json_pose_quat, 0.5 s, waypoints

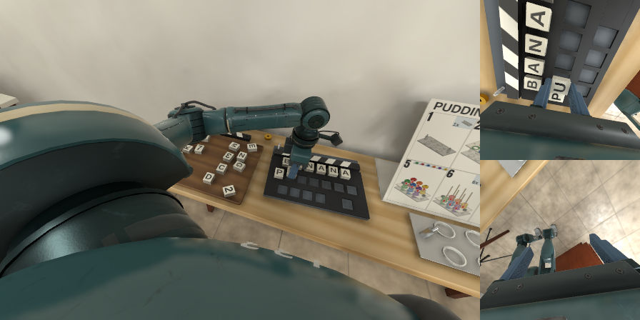R 307 -300 246, 0 1 -100, 0 -100 -1, 110. L 472 204 52, -1 2 -100, -87 -48 0, 33. Base. Head 45 47. Camera 86 56 508, 48 48 -74, 70 -71 0
{"right": {"position": [0.307, -0.300, 0.246], "rotation": [0.003, -1.000, 0.000, 0.000], "gripper": 0.110}, "left": {"position": [0.472, 0.204, 0.052], "rotation": [0.008, -0.861, 0.508, 0.010], "gripper": 0.033}, "base": [0.000, 0.000, 0.000], "head": [0.782, 0.826]}

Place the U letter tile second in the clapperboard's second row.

{"left": {"position": [0.471, 0.204, 0.042], "rotation": [0.008, -0.862, 0.507, 0.010], "gripper": 0.028}}
